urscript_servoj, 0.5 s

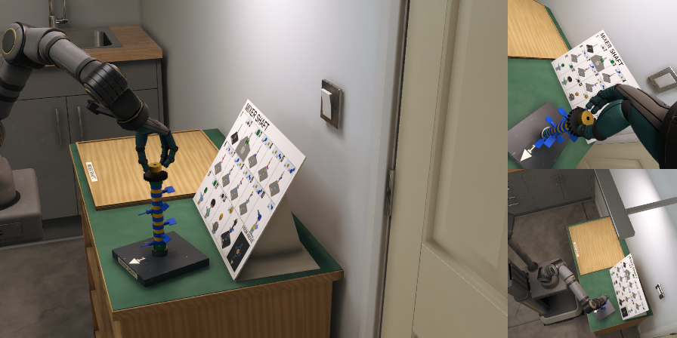R joints 16 29 -52 82 60 82 -96, 412 -302 233, -1 -1 -100, 93 37 -1, 31, tips 12 17 105, 20 61 106, 6 61 105. Torso joints 505. Base. Camera 176 -1611 760, 30 87 -38, 95 -32 0
servoj([0.2836, 0.5102, -0.9022, 1.4241, 1.0419, 1.4226, -1.6787])
rq_move(157)
set_thumb([0.012, 0.017, 0.105])
set_index([0.020, 0.061, 0.106])
set_middle([0.006, 0.061, 0.105])
set_torso([0.505])
set_base([0.000, 0.000, 0.0000])

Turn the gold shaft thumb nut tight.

servoj([0.5002, 0.6955, -0.7541, 1.1089, 1.0427, 1.7656, -1.9728])
rq_move(154)
set_index([0.020, 0.062, 0.106])
set_base([0.000, 0.000, -0.0001])
